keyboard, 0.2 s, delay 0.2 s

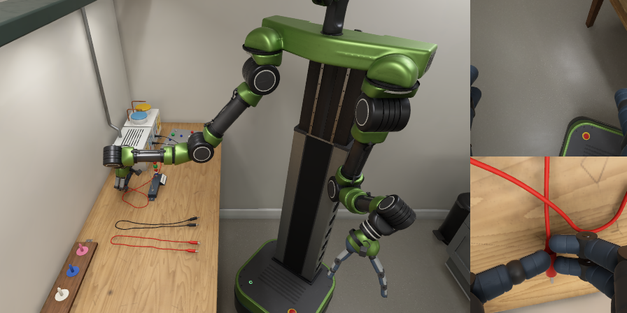R -471 937 1067, -12 99 2, -20 0 -98, 0, tips 0 -7 125, 12 9 132, -12 11 133. L 375 808 525, -10 85 -52, -88 16 44, 126, tips 0 75 145, 12 -74 147, -12 -74 147. Base. Camera 961, 2 58 82, 100 -3 0

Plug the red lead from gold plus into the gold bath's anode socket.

R> d3 r32 w23 q1 j6
